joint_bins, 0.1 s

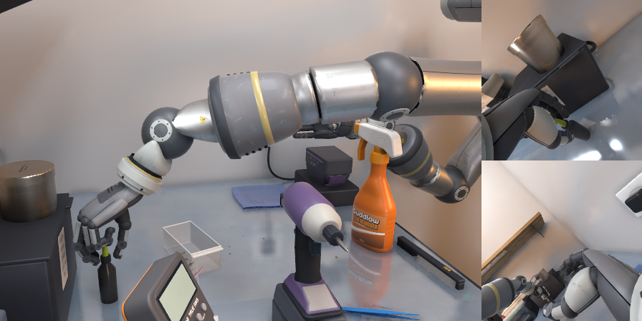R joints 56 -11 -47 109 -164 37 -95, 581 274 203, -9 100 3, 99 8 8, 58, tips 13 4 104, 18 74 105, 3 75 105, -10 76 102, -23 76 91. L joints -39 120 38 40 104 -42 35, 715 712 77, 0 0 -100, -61 -80 0, 19, tips 12 -24 104, 20 -55 106, 5 -55 105, -8 -34 56, -18 -33 50. Torso joints 117. Camera 229 1131 413, 50 -81 -30, -85 -52 0

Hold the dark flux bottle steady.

128 128 128 128 128 128 128 184 128 128 128 128 128 128 128 128 128 128 128 128 128 128 128 128 128 128 128 128 128 128 34 128 127 128 128 130 128 128 129 128 128 128 128 128 128 128 128
